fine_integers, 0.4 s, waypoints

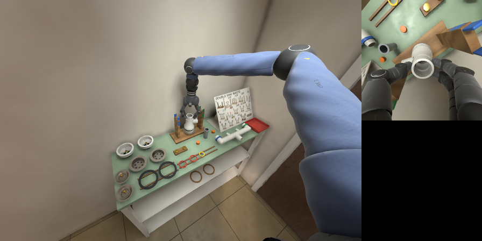R 859 -181 181, 1 1 -100, 33 94 1, 43, tips 0 -33 176, 15 32 178, -15 33 178. Base. Head -8 38. Camera 144 -17 715, 78 -10 -62, -13 -99 0
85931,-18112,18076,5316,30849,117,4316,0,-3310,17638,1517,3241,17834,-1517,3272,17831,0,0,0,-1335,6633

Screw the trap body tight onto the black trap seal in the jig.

85822,-17971,18063,16603,26598,91,2827,0,-2206,17358,1517,2263,17613,-1517,2353,17624,2,0,-1,-1316,6633
